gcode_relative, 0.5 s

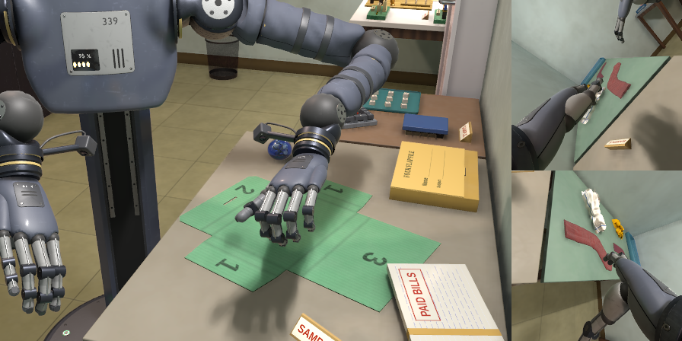R 558 -93 904, 16 -30 -94, 89 46 0, 96, tips 15 -36 106, 21 130 107, 4 130 108, -13 131 105, -30 123 86. L 528 270 904, 44 -8 -89, -70 60 -40, 0, tips 64 -96 79, 23 -80 105, 4 -85 111, -13 -78 106, -32 -69 91. Base. Camera 1237 95 1392, -88 16 -45, 18 98 0

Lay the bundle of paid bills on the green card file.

T1 G91 G1 X-0.2 Y0.7 Z0.5
T2 G91 G1 X-0.2 Y1.3 Z0.4 A0.1 B-0.1 C0.5 S0.0
M100 (base) 16.5 1.4 9.7
